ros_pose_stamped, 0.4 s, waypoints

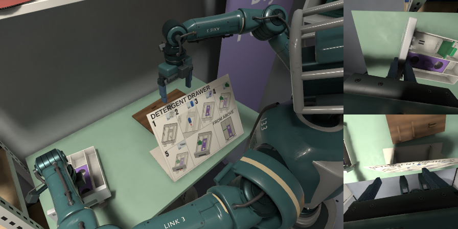R 433 78 322, 0 0 -100, 0 -100 0, 110. L 458 518 108, 0 1 -100, 96 -28 0, 15. Base. Camera 8 482 761, 55 -48 -69, -69 -72 -5
right_pose: {position: {x: 0.4333, y: 0.0784, z: 0.3219}, orientation: {x: 1.000, y: -0.001, z: -0.001, w: 0.001}}
right_gripper: {position: 0.1100}
left_pose: {position: {x: 0.4584, y: 0.5180, z: 0.1082}, orientation: {x: -0.799, y: -0.601, z: -0.004, w: 0.006}}
left_gripper: {position: 0.0152}
base: {forward: 0.0000, left: 0.0000, turn_left: 0.000}

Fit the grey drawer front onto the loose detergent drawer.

right_pose: {position: {x: 0.4332, y: 0.0783, z: 0.3220}, orientation: {x: 1.000, y: 0.000, z: -0.001, w: 0.001}}
left_pose: {position: {x: 0.4602, y: 0.5178, z: 0.1015}, orientation: {x: -0.799, y: -0.601, z: -0.004, w: 0.006}}
left_gripper: {position: 0.0000}
